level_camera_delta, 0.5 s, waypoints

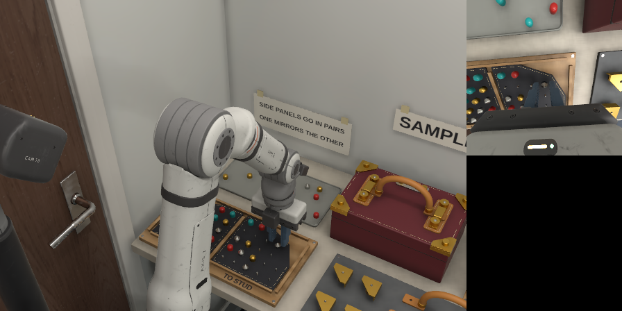R 54 1005 879, 0 100 0, 84 0 -54, 20. Camera 1849, -3 65 76, 100 5 0

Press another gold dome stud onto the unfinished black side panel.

R600493664500500500500
